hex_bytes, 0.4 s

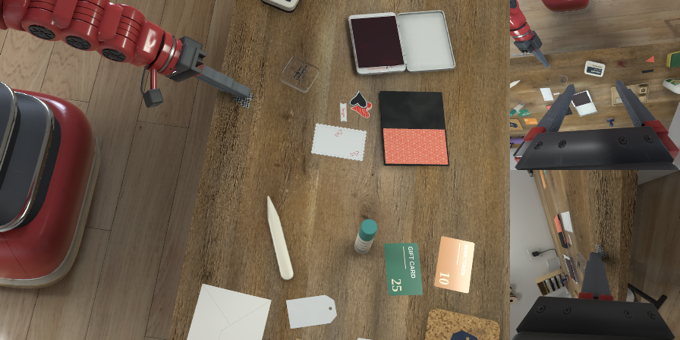R -18 1271 722, 82 56 -13, -52 81 26, 0. L 32 987 959, 0 100 0, 15 0 99, 80. Camera 2037, 0 91 41, 100 0 0

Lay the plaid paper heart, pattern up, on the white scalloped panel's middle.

80F862772800800800FE88007FF800800800800000
